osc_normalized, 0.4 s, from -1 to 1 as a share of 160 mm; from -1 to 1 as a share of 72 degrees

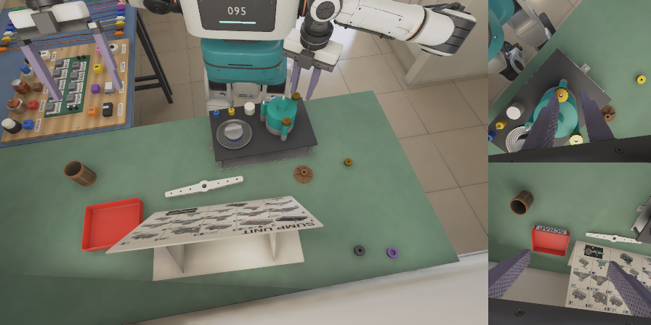R 418 -321 1124, 46 14 -88, -30 95 0, 128. L 280 191 997, 0 0 -100, 40 92 0, 35. Base. Camera 800 94 1572, -44 -7 -90, -9 100 -3

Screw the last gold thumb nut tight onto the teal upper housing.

[0.000, 0.000, 0.000, 0.000, 0.000, 0.000, -1.00, 0.275, 0.402, -0.062, -0.003, 0.000, 0.342, 0.39, 0.000, 0.000, 0.000]
